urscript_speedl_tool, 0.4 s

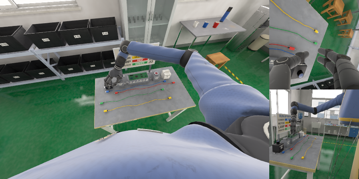R -219 672 464, -45 82 -35, -69 -57 -45, 26, tips 0 -28 176, 15 21 177, -15 21 177. Camera 883, 0 85 53, 100 0 0

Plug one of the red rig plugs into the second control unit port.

speedl(in_tool([0.013, -0.059, 0.003, 0.31, 0.11, -1.11]), a=5)
rq_move(223)
set_thumb([0.000, -0.004, 0.004])
set_index([0.000, 0.008, 0.003])
set_middle([0.000, 0.008, 0.003])
